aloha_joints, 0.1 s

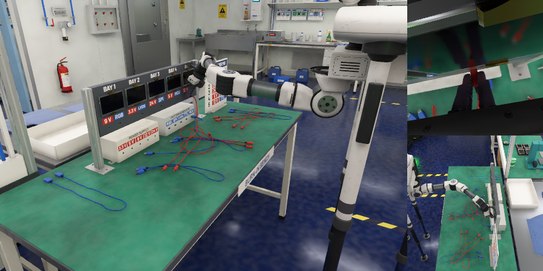R joints -10 95 86 66 -68 -77 -55, 943 -255 169, 52 -3 -86, -6 -100 0, 11. Torso joints 613. Base. Camera 165 1074 587, 42 -82 -39, -89 -46 -1
[-0.182, 1.650, 1.501, 1.157, -1.179, -1.339, -0.953, 0.10, 0.613, 0.000, 0.000, 0.000]

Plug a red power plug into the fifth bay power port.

[-0.188, 1.648, 1.501, 1.168, -1.170, -1.333, -0.960, 0.23, 0.613, 0.000, 0.000, 0.000]
